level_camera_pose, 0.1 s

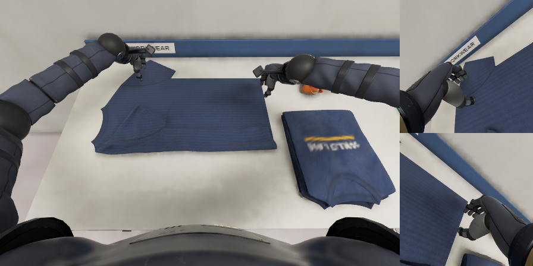R 247 521 493, 0 100 5, 0 -5 100, 42, tips 15 19 125, 21 75 125, 4 76 125, -12 76 122, -28 78 109. L -234 520 583, 0 100 5, 0 5 -100, 50, tips 15 -15 125, 21 -80 125, 4 -80 125, -12 -80 121, -27 -82 109. Base. Head 0 60. Camera 1422, 0 87 50, 100 0 0
R562630373500600505500495600042t500500500i500500500m500500500r500500500l500500500 L441630396500600505500505400050t500500500i500500500m500500500r500500500l500500500 B500500500 E500500

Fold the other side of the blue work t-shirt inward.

R562635373500600505500495600042i500501500 L441635396500600505500505400050
